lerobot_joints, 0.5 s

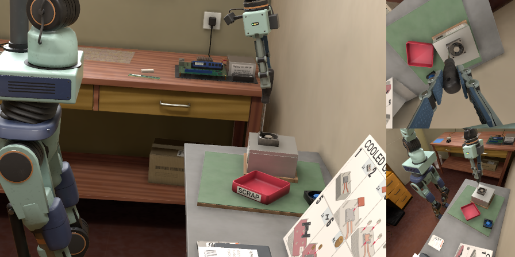R joints 24 28 22 97 -21 44 28, 594 -85 278, 24 -9 -97, 34 94 0, 30. Torso joints 433. Base. Camera 226 -1705 708, 11 94 -34, 99 -8 8
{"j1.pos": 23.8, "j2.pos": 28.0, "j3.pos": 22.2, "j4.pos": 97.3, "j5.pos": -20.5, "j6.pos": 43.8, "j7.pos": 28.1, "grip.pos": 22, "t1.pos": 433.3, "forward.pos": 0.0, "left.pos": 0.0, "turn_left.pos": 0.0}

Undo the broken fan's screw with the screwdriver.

{"j1.pos": 23.6, "j2.pos": 28.5, "j3.pos": 21.9, "j4.pos": 97.7, "j5.pos": -20.9, "j6.pos": 43.0, "j7.pos": 28.4, "grip.pos": 0, "t1.pos": 433.2, "forward.pos": 0.0, "left.pos": 0.0, "turn_left.pos": 0.0}
